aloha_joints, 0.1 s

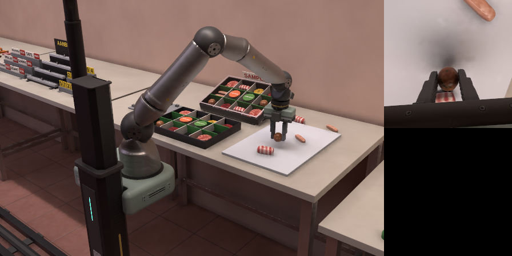R joints 51 36 30 96 -21 54 -26, 511 -270 60, 0 0 -100, 21 -98 0, 32. Torso joints 487. Base. Camera -831 -1109 762, 66 64 -39, 69 -72 -3
[0.893, 0.626, 0.517, 1.671, -0.369, 0.943, -0.449, 0.30, 0.487, 0.000, 0.000, 0.000]

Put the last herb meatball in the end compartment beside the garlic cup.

[0.883, 0.562, 0.543, 1.727, -0.348, 0.950, -0.450, 0.29, 0.487, 0.000, 0.000, 0.000]
